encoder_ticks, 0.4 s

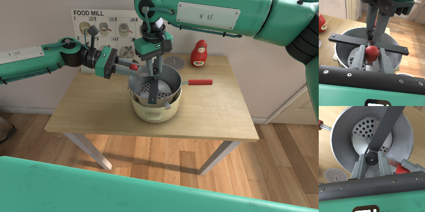R joints 102 6 -90 88 -79 92 -140, 537 92 999, 0 -1 -100, -66 75 -1, 26. L joints 89 68 -96 115 -24 37 -77, 528 164 1000, 11 -95 -30, -99 -12 1, 30. Torso joints 553. Base. Camera 127 13 1336, 60 9 -80, 15 -99 0
3207,2116,1021,3047,1153,3091,460,26,3061,2825,951,3357,1773,2471,1172,30,553,0,0,2048

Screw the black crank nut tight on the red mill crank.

3227,2114,988,3050,1171,3063,1012,0,3061,2824,951,3354,1774,2473,1172,30,553,0,0,2048
